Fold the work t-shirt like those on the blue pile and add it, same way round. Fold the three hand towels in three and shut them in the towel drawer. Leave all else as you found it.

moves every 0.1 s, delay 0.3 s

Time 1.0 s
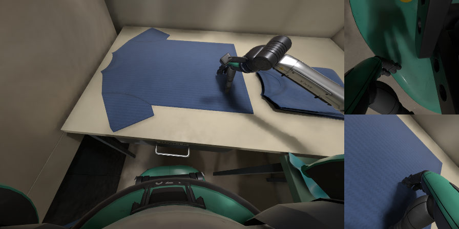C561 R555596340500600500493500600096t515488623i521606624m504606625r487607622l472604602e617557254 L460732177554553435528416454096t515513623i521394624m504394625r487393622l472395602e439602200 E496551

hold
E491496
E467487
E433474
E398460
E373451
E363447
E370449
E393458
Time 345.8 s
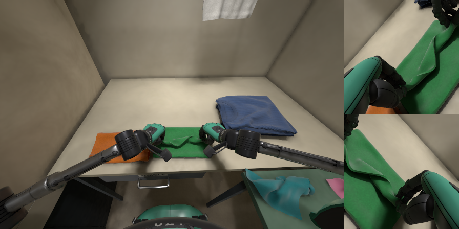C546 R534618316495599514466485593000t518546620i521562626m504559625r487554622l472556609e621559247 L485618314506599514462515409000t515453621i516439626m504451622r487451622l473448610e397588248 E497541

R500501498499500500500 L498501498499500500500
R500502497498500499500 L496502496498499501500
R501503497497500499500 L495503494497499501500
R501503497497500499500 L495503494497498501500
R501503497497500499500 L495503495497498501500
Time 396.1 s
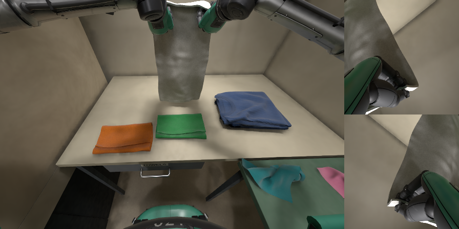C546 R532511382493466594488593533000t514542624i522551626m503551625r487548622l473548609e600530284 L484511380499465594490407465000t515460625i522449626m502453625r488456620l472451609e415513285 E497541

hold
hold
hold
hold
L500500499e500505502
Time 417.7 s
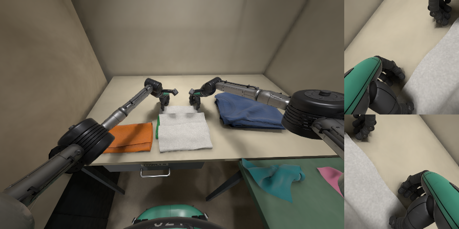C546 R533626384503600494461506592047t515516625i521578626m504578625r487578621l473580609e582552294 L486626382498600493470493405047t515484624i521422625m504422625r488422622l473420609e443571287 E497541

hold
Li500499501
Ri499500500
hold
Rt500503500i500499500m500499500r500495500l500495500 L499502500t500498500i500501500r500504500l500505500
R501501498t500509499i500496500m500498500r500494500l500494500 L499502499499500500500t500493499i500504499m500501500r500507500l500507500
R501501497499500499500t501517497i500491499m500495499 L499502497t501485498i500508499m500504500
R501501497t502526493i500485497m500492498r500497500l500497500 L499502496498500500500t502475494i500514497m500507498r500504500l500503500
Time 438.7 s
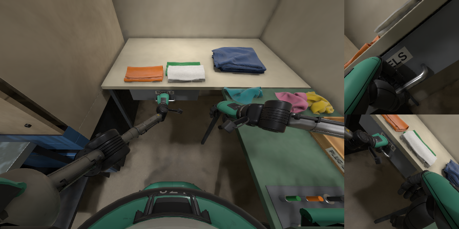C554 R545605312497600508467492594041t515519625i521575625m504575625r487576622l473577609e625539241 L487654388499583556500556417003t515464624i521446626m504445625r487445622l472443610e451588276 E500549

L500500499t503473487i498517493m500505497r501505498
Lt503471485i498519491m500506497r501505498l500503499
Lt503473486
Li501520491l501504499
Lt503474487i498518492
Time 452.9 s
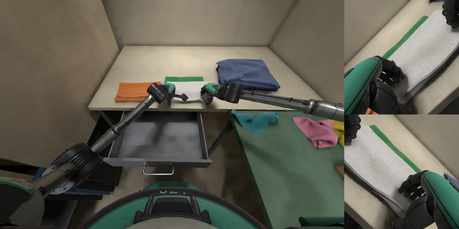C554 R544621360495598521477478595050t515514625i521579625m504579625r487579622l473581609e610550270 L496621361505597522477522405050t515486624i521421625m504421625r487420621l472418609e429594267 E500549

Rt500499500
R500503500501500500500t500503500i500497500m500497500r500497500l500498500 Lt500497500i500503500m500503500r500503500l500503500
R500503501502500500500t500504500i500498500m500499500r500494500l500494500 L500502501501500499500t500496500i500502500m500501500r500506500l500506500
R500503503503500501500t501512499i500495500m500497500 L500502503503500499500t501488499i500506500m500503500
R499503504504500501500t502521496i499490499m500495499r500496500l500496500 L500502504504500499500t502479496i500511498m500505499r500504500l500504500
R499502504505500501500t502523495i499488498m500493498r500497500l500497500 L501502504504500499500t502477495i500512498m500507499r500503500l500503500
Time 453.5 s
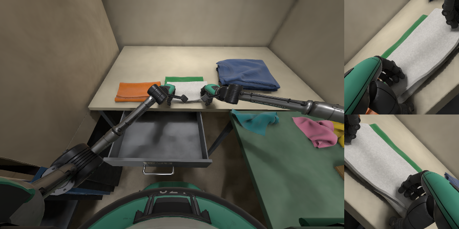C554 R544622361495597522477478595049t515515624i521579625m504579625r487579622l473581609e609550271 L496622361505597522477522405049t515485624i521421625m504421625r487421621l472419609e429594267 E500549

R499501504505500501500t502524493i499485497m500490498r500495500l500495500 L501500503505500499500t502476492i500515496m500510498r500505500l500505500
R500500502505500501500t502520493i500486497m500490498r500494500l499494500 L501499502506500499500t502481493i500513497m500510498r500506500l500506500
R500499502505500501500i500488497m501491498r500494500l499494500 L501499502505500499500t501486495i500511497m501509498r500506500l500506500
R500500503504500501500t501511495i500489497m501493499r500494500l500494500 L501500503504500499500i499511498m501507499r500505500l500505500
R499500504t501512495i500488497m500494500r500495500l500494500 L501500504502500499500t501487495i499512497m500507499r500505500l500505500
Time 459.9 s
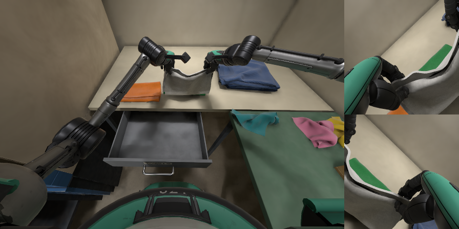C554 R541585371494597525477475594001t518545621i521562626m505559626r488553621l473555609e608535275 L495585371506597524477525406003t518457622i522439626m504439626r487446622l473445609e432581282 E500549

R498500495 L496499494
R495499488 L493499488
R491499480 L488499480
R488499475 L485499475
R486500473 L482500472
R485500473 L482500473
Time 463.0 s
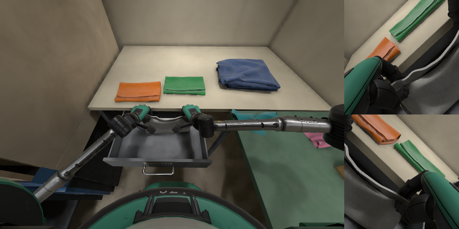C554 R514630331494596526477474594001t518545621i521562626m505559626r488553621l473555609e601558276 L466631331506597525477526406003t518457622i522439626m504439626r487446622l473445609e401594232 E500549

R500521479498500499500 L500521479498500500500
R500517481498500499500 L500517482498500501500
R500512486 L500512486498500501500
R500506493 L500506492
hold
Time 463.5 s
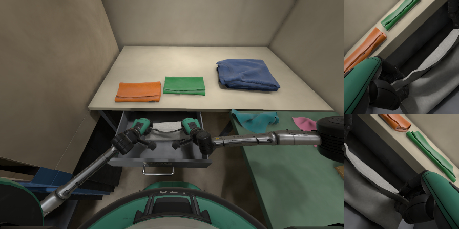C554 R514643320494597524477475594001t518545621i521562626m505559626r488553621l473555609e600565273 L466642320506597525477526406003t518457622i522439626m504439626r487446622l473445609e401595222 E500549

R500500500
hold
hold
R500500497499500500500 L500500498
R500501494 L500501495499500500500
R500503491498500500500 L500503491498500500500
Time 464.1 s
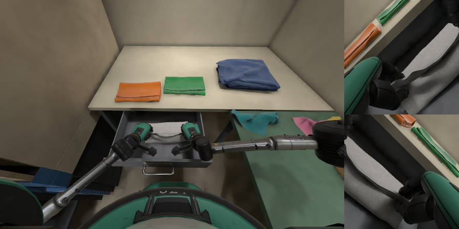C554 R514646317495597523477476594001t518545621i521562626m505559626r488553621l473555609e600567272 L466646316506597523477524406003t518457622i522439626m504439626r487446622l473445609e401595219 E500549

R500505489498500499500 L500505488497500500500
R500507488497500499500 L500507488497500501500
R500508489497500499500e498501501 L500508489497500501500
R500509491497500499500e498501502 L500509490497500501500
R500509493497500499500e498502501 L500510492496500501500
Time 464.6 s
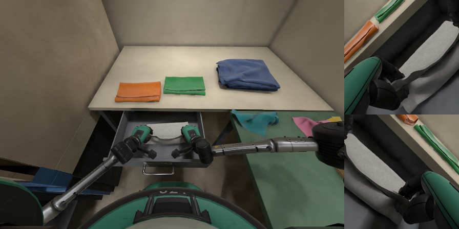C554 R514647313495598521477479595001t518545621i521562626m505559626r488553621l473555609e600568272 L466647312506598520477521405003t518457622i522439626m504439626r487446622l473445609e401594217 E500549

R500509494497500499500e498503500 L500509494
R500506496498500500500e499501500 L500506496498500501500
Lt501476488
R501501499499500500500 L500501500
hold
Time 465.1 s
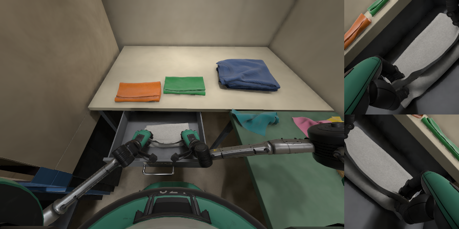C554 R514652308497599516476484596001t518545621i521562626m505559626r488553621l473555609e599569272 L466652308504599515476516404003t518457622i522439626m504439626r487446622l473445609e401594216 E500549

Lr500501500
R500500500 Lm501511495
hold
R500500499t500515493i500483495m500492497r500501500l500501500 L500500499499500500500t500483493i499516495m501509497r500499500l500499500
R500500498499500499500t498500500i500492498m500498499r500506500l500506500 L500500498t498498499i499507497m500504498r500495500l499494500
R501500498498500499500t497490502i500498499m500502499r500508500 L499500498498500500500t497509502i499501499m500500499r500492500l500494500
R500500498498500500500t496490502l500506500 L499500497t497509502m500501499r500494500l500494500
R501500498498500500500t497486502i500504500m499506500r500507500l500507500 L499499498498500501500t497513502i500496500m500497500r500493500l500493500e497499504
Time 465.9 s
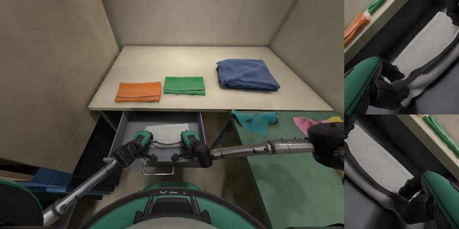C554 R514652308496599515476485596001t518544622i521562626m505559626r488553621l473555609e599569272 L467652308503599514476515404003t518457622i522439626m504439626r487447622l473445609e401594216 E500549

R501499497498500500500t498492501m499504500r500503500l500504500 L500499497498500501500t498509501i500497500m500498500r500497500l500496500e497499504
R501499498498500499500t500493500i500508500m500507500r500506500l500507500 L500499498498500500500t499508500i500492500m500492500r500494500l500493500
R500499498498500499500t501499500i499505500m500504501r500502500l500503500 L500500498498500500500t500500499i500497500m500498500r500498500l500498500
R500500498498500499500t501495500i499509499m500508500r500507500l500507500 L499500498498500501500t501504500i500494500m500494500r500493500l500494500
R500500498498500500500t500498500i500504500m500503500r500503500l500503500 L500499498498500501500t501501500i500498500m500498500r500497500l500497500
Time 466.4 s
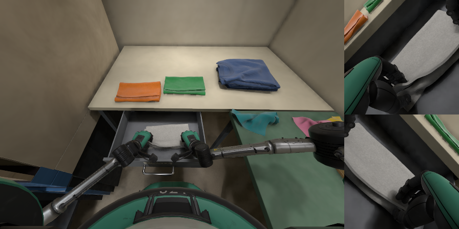C554 R515652306497599511476488596019t514529624i521563625m504564625r488563621l473565609e599568272 L466652306503599511476511404019t515471625i521437625m504437625r487437622l473435609e400593217 E500549

R500500498498500500500t500493500i500506500m500506500r500507500l500507500 L500499498498500500500t500507500i500493500m500493500r500492500l500492500
R500499498498500500500t500496500i501501500m500502500r500503500l500503500 L500499498498500500500t500502500i500498500m500498500r500498500l500498500
R500499498498500499500t500492500i500505500m500506500r500507500l499507500 L499500498498500501500t500507500i500494500m500494500r500494500l500494500
R501498498498500499500 L500499498498500501500t500506500i500495500m500495500r500495500l500495500
R500493499t500496500r500504500 L500493499m500495500
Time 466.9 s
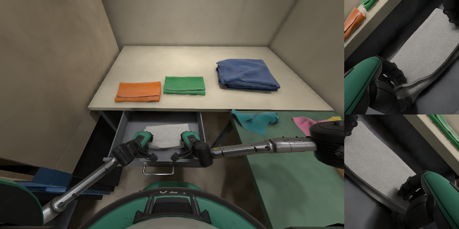C554 R515652305498600508476492597033t515524624i521572625m504571625r488570621l473572610e599568272 L466652305502600508476508403031t515476624i521430625m504430625r487430622l473428609e400593218 E500549

R500486500 L500486500
R500476502 L500476502
R500468504e507484503 L500468503
R500462508e507481504 L499461507501500500500
R500462510501500501500e507482502 L499462510501500499500
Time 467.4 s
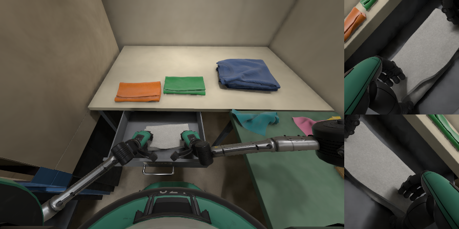C554 R515649304499600505476495597045t515517624i521577625m504577625r488577621l472579610e600566272 L466649304501600505476505403045t515483624i521423625m504423625r487423622l472421609e399593218 E500549

R500474507e505488501 L500475508501500499500
R500490503501500500500
R500499500 L500499500
hold
R500498500 L500498500
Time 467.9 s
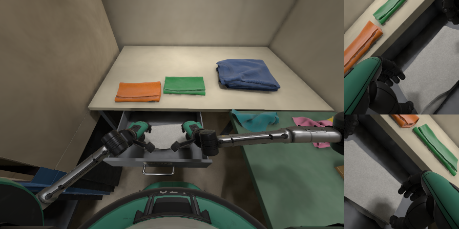C554 R515633308498600507476493597046t515517624i521577625m504577625r488577621l472579610e604558273 L466633308502600507476507403046t515484624i521423625m504423625r487423622l472421609e396591223 E500549

R501492505 L502492505
R503484511501500500500t500498500i500502500m500502500r500502500l500502500 L504484511501500500500t500501500i500498500m500499500r500498500l500498500
R506474518502500501500 L507474518502500500500
R508468524t500498500i500502500m500502500r500502500l500502500 L510468523t500502500i500498500m500498500l500498500
R510466528502500501500t500498500i500502500r500502500l500502500 L512466528502500499500t500502500i500498500m500498500r500498500l500498500
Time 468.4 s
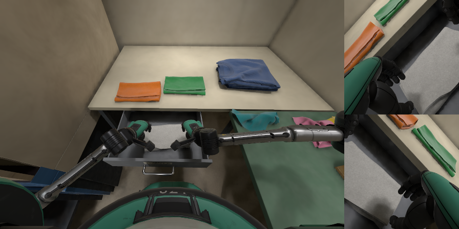C554 R515631309499600507476493597046t515517624i521577625m504577625r488577621l472579610e604558274 L466631309502600507476507403046t515484624i521423625m504423625r487423622l472421609e397591224 E500549

R512469532t500497500i500503500m500502500r500503500l500503500e506479499 L513469532502500499500t500502500m500498500l500498500
R514475535502501500500m500502500e506481499 L515475535503500500500t500503500i500498500m500498500r500498500l500498500
R516480538503501500500t500498500i500502500m500503500r500502500l500502500e504485499 L517480538i500498500m500498500r500498500l500498500
R518485539t500498500i500502500r500502500 L518486539502500499500t500503500i500497500m500497500r500497500l500498500
R520488540502500501500t500498500i500502500m500502500r500502500l500502500 L520488540502500499500l500498500
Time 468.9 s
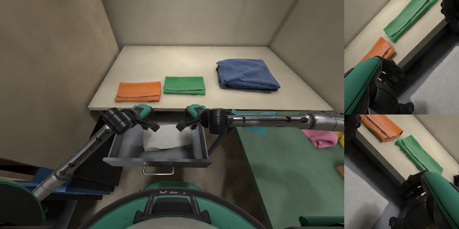C554 R520616321497599510476490597051t515514624i521580625m504580625r488581621l472583610e608549272 L471616321503599510476510403051t515486624i521420625m504420625r487420622l472417609e403595238 E500549

R521491540t500498500i500502500m500502500r500502500 L520491540502500499500t500503500i500498500m500497500r500497500l500498500
R521492541502500501500t500498500i500502500m500502500r500502500l500502500 L520492540502500499500i500498500l500498500
R520494541t500497500i500502500m500503500r500503500l500502500 L519495541502500499500t501503500i500497500m500498500r500498500l500498500
R518496541502500500500i500502500e494494508 L517496542503500500500m500498500r500498500l500498500
R516499542502500500500t500497500i500503500m500503500r500502500l501502500 L515500543t500503500i500497500m500497500r500497500l500498500
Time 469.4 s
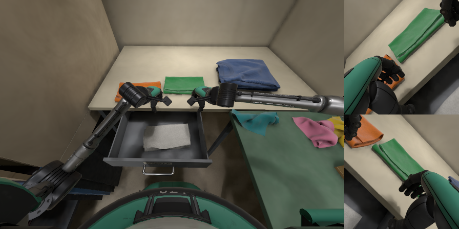C554 R529609342497599513477487596058t515511624i521583625m504583625r488584621l472586609e610544272 L481609342503599513476513404058t514490624i521417625m504417625r487416622l472414609e417596256 E500549

R514502543502500500500r500502500 L513503544502500499500l500498500
R512507542t500497500i500503500m500502500r500503500l500502499 L510508544t500503500i500498500m500497500r500497500l500498499e518485524
R510510540502500500500 L509511542502500499500e510480525
R507511532 L506511535t500501500m500499500e507482521
R504509522 L502509525e508488513
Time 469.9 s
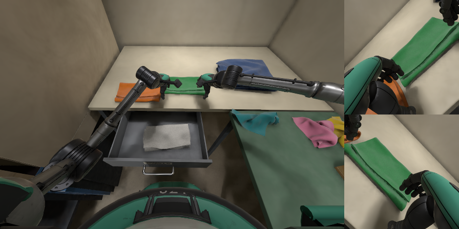C554 R538608364496599515477484596065t515507624i521587625m504587625r488587621l473589609e606542276 L489608364504599515476515404065t515493624i521413625m504413625r487412622l472410609e429591271 E500549

R502505511 L500506513e505495505
hold
hold
hold
R500504500 L500503500
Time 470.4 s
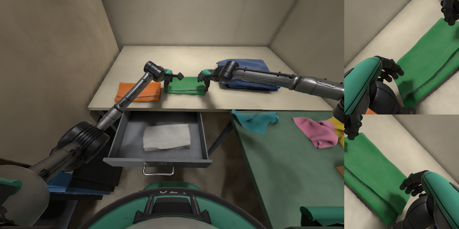C554 R541613378496599517476483596068t515505624i521589625m504588625r488589621l473588610e599544282 L492613379504599516476516404068t515495624i521412625m504411625r487411622l472409608e435583280 E500549

R500507500 L500507500
R499511500 L500511499
R499513500 L500514498
R499516500 L501516498
R500516500 L501516498
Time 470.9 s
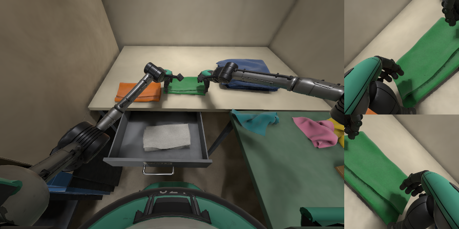C554 R541614378496599517477483596068t515505624i521589625m504588625r488589621l473588610e599545282 L492614379504599517476517404068t515495624i521412625m504411625r487411622l472409608e435583280 E500549

R500513500 L500512499
R500509499 L500509500
R500504500 L500505500
Rt501503500i500496500m500497500r500497500l499501500 Lt500497500i500503500m500503500r500502500l501503501
R500503502501500501500t501504500i500497500m500499500r500493500l499497500 L500503501501500500500t501496500m500501500r500507500l501507501
